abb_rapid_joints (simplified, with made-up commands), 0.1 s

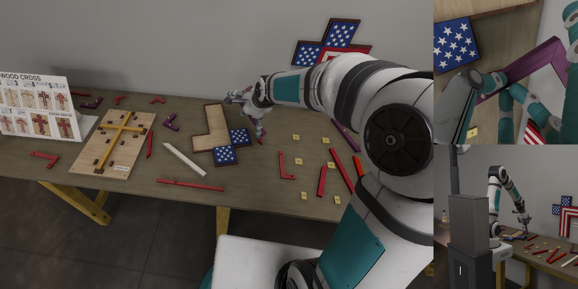R joints -16 9 119 1 17 61, 618 165 149, 54 16 -82, 63 -73 27, 8, tips 0 -11 146, 90 -29 145, 7 10 146, -7 10 146, -100 -33 140. Torso joints 527. Base. Camera 15 199 705, 60 9 -80, 15 -99 0
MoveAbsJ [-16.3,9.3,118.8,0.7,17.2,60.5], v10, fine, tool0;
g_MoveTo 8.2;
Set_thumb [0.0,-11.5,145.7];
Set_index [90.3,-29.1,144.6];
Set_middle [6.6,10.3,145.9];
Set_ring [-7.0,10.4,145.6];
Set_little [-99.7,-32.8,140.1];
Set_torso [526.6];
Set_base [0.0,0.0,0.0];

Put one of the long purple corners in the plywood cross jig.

MoveAbsJ [-17.8,9.2,119.1,2.0,16.6,63.0], v150, fine, tool0;
g_MoveTo 0.0;
Set_thumb [0.0,0.4,138.5];
Set_index [90.0,-28.9,144.7];
Set_middle [0.8,0.4,139.0];
Set_ring [-1.0,1.6,139.5];
Set_little [-99.9,-32.9,140.3];
Set_base [-0.1,0.2,0.0];
